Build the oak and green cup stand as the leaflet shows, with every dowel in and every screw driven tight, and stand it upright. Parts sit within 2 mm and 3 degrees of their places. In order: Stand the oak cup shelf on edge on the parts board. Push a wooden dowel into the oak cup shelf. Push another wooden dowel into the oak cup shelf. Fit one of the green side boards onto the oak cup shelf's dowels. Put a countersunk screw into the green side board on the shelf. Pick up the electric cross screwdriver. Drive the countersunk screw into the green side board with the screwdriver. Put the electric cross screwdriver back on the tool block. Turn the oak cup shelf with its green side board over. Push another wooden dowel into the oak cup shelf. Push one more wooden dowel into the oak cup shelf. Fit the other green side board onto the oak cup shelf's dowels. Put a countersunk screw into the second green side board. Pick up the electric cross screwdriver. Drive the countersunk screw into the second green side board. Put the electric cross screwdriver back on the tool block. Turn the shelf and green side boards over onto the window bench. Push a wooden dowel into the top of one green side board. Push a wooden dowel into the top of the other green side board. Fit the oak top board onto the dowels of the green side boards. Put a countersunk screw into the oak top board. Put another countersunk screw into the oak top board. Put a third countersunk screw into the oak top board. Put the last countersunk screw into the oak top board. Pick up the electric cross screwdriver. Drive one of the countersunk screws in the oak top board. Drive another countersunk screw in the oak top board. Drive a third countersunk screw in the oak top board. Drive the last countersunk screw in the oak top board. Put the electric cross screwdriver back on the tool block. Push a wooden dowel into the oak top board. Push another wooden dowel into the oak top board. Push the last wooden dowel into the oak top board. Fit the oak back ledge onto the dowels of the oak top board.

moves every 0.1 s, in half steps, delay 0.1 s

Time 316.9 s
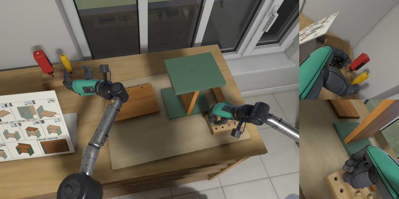C560 R572704342500600500425500566004t515536624i524555626m506556625r490540566l478539560e660664279 L432660376456524586589500546055t515488625i521419626m504419626r488418621l472416609e454654265

Rt500501499i499499499m500500499r500500499l501500499
hold
R500498500r500500498
R500494500l500500499
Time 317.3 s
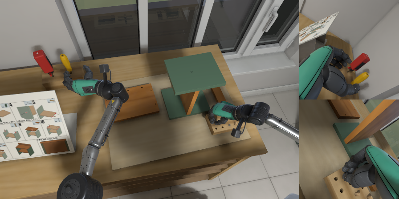C560 R572704342500600500425500566001t515537624i523552625m506554625r490540566l479539559e660664279 L432660376456524586589500546055t515488625i521419626m504419626r488418621l472416609e454654265

R500484500t500501500i500499500
R501476498
R501470498
R498470499
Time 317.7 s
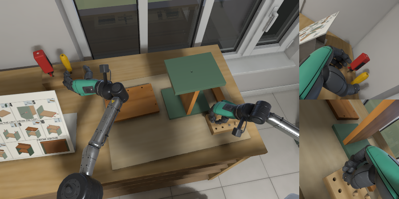C560 R572701342500600500425500567001t515537624i524553626m506554625r490540564l479539558e660663279 L432660376456524586589500546055t515488625i521419626m504419626r488418621l472416609e454654265

R500470500
R500472500
R500482500
hold
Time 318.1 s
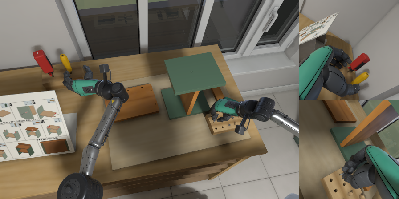C560 R572695342500600500425500566001t515537624i524552626m506554625r490540564l479539558e660662280 L432660376456524586589500546055t515488625i521419626m504419626r488418621l472416609e454654265

R500498500
hold
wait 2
R499470497
R499438494
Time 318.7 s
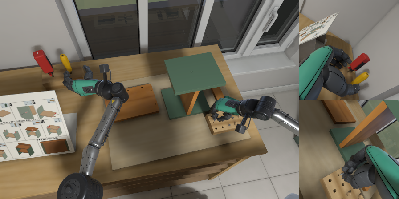C560 R572694342500600500425500566001t515537624i524552626m506554625r490540564l479539558e660662280 L432660376456524586589500546055t515488625i521419626m504419626r488418621l472416609e454654265

R498414482
R494406470
R489402469
R483402479
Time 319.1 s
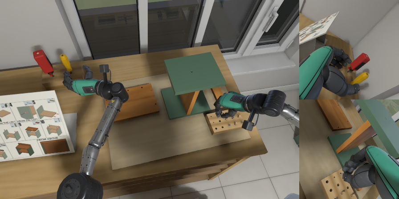C560 R571679339500600500425500566001t515537624i524552626m506554625r490540564l479539558e659658283 L432660376456524586589500546055t515488625i521419626m504419626r488418621l472416609e454654265

R473406497
R465408517
R456412538t499501500
R449414548 L500500500
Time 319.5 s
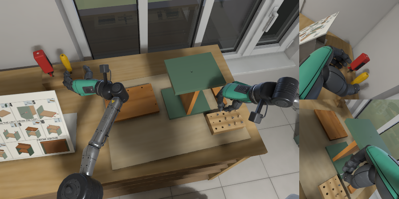C560 R566659338500600500425500566001t515537624i524552626m506554625r490540564l479539558e651654292 L432660376456524586589500546055t515488625i521419626m504419626r488418621l472416609e454654265

R447416551
R449418553m500499500e423444548
R451428556t501501499
R452442562
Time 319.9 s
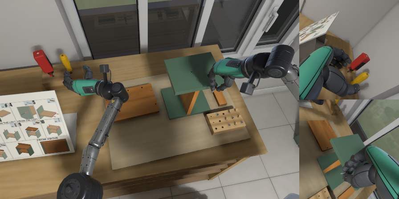C560 R556641348501600499425501566001t514537624i524552626m506554625r490540564l479539558e634645304 L432660376456524586589500546055t515488625i521419626m504419626r488418621l472416609e454654265

R454470573
R458498582t500501500
R462522583
R469536573
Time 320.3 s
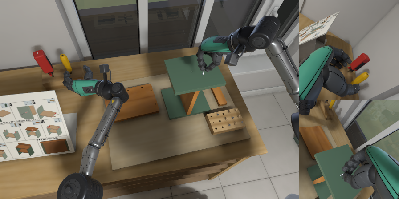C560 R546634362501600499425501566001t515537624i524552626m506554625r490540564l479539558e619636309 L432660376456524586589500546055t515488625i521419626m504419626r488418621l472416609e454654265

R484546547
R494548520
R501534506
hold
